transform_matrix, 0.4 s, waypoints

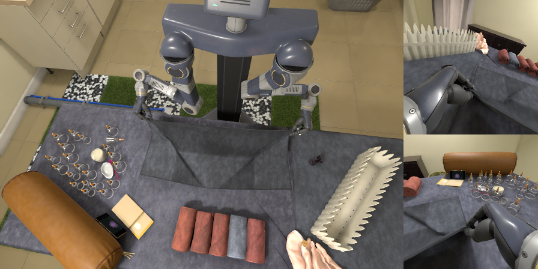R 178 -424 115, 37 48 -80, 79 -61 0, 0, tips 15 36 125, 17 50 125, 6 45 63, -10 43 56, -22 42 51. L 157 338 100, 49 -60 -64, -78 -63 0, 0, tips 11 -46 123, 21 -47 124, 6 -45 63, -10 -43 56, -22 -42 51. Camera 653 18 1135, -38 -13 -92, -16 99 -7
right matrix: 0.488 0.791 0.369 0.178 0.632 -0.612 0.476 -0.424 0.602 0.001 -0.798 0.115; gripper: 0.000; thumb: 0.015 0.036 0.125; index: 0.017 0.050 0.125; middle: 0.006 0.045 0.063; ring: -0.010 0.043 0.056; little: -0.022 0.042 0.051
left matrix: 0.400 -0.776 0.488 0.157 -0.497 -0.631 -0.596 0.338 0.770 -0.004 -0.638 0.100; gripper: 0.000; thumb: 0.011 -0.046 0.123; index: 0.021 -0.047 0.124; middle: 0.006 -0.045 0.063; ring: -0.010 -0.043 0.056; little: -0.022 -0.042 0.051

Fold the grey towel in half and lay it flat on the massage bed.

right matrix: 0.449 0.827 0.340 0.263 0.663 -0.563 0.493 -0.423 0.599 0.004 -0.801 0.131; thumb: 0.017 0.051 0.119; index: 0.020 0.035 0.119; middle: 0.006 0.044 0.064; ring: -0.011 0.043 0.056; little: -0.021 0.041 0.051
left matrix: 0.399 -0.796 0.456 0.210 -0.517 -0.605 -0.605 0.337 0.757 0.005 -0.653 0.112; thumb: 0.016 -0.058 0.119; index: 0.019 -0.035 0.119; ring: -0.011 -0.043 0.056; little: -0.021 -0.041 0.051
